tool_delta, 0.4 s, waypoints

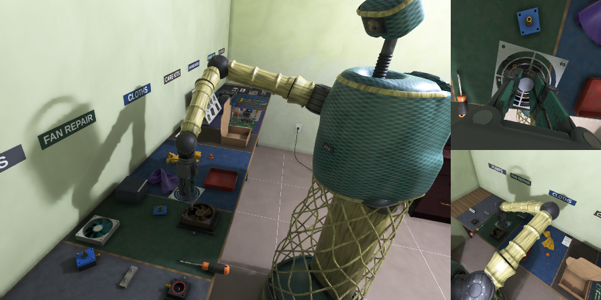R -127 705 903, 1 100 -1, 37 1 93, 25. Base. Camera 858, 3 48 88, 100 -6 0

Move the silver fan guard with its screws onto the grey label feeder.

R649505498500501532475 B500500500
